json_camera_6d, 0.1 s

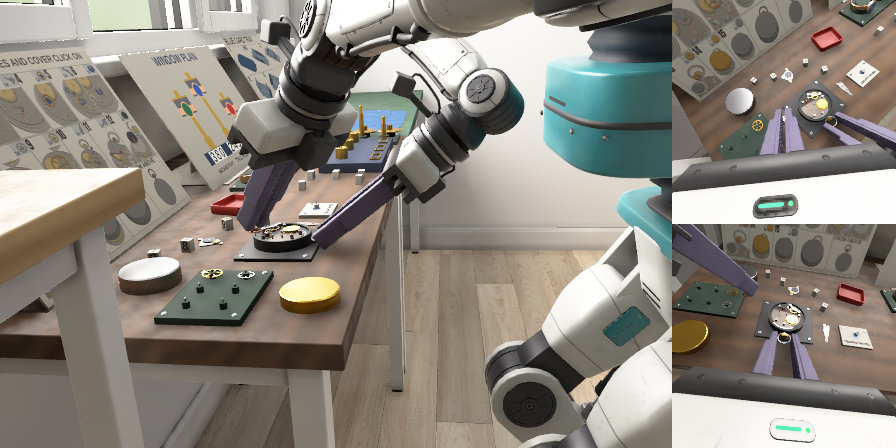R -11 11 790, -74 59 33, 16 -31 94, 24. L -97 -10 717, -40 64 66, 69 -27 67, 5. Base. Camera 272, -6 -95 -31
{"right": {"position": [-0.011, 0.011, 0.790], "rotation": [-0.655, -0.744, -0.135, 0.163, -0.313, 0.936], "gripper": 0.024}, "left": {"position": [-0.097, -0.010, 0.717], "rotation": [-0.609, -0.722, 0.329, 0.687, -0.272, 0.674], "gripper": 0.005}, "base": [0.000, 0.000, 0.000]}

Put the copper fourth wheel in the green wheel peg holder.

{"right": {"position": [-0.011, 0.011, 0.790], "rotation": [-0.654, -0.745, -0.134, 0.163, -0.311, 0.936], "gripper": 0.014}, "left": {"position": [-0.103, 0.007, 0.671], "rotation": [-0.609, -0.729, 0.313, 0.675, -0.269, 0.687], "gripper": 0.007}, "base": [0.000, 0.000, 0.000]}
